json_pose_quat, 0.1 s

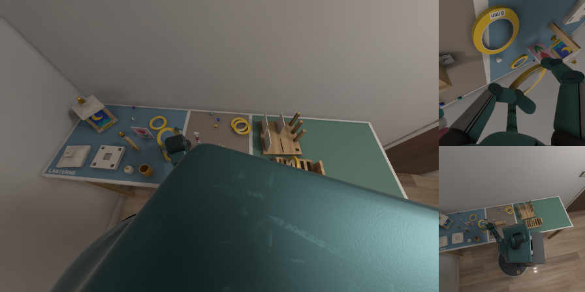R 378 -342 104, 69 -41 -60, 65 -4 76, 90, tips 0 28 104, 57 33 154, -57 33 154. Base. Head -72 61. Camera 50 -63 740, 15 -46 -88, -95 -31 0
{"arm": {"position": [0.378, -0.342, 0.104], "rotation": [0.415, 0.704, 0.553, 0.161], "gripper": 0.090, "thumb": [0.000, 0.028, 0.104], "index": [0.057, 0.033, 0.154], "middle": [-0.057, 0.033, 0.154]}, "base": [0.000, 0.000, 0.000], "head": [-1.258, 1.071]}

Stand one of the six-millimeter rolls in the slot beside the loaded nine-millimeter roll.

{"arm": {"position": [0.385, -0.369, 0.145], "rotation": [0.447, 0.662, 0.591, 0.116], "gripper": 0.075, "index": [0.039, 0.023, 0.155], "middle": [-0.040, 0.023, 0.155]}}
